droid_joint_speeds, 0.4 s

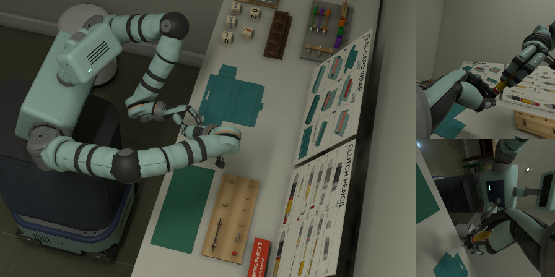R joints 132 45 -108 65 -47 122 -14, 537 -34 158, -10 59 -80, -99 -2 10, 30, tips 13 18 105, 18 61 105, 3 61 105. L joints 141 30 -120 134 83 -144 -106, 528 4 120, 80 -47 -38, -60 -63 -49, 10, tips 13 -27 105, 18 -50 105, 3 -50 105. Torso joints 92. Base. Camera 791 -1051 1777, -11 52 -84, 97 24 2

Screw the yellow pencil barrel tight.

[0.32, -0.06, 0.10, 0.34, -1.07, -0.05, -1.50, 0.63, 0.000, 0.000, 0.000, 0.000, 0.000, 0.000, 0.000, 0.000, 0.000, 0.00, 0.00, 0.00, 0.00, 0.00, 0.00, 0.00, 1.00, 0.000, 0.000, 0.000, 0.000, 0.000, 0.000, 0.000, 0.000, 0.000, 0.000, 0.000, 0.000, 0.000]
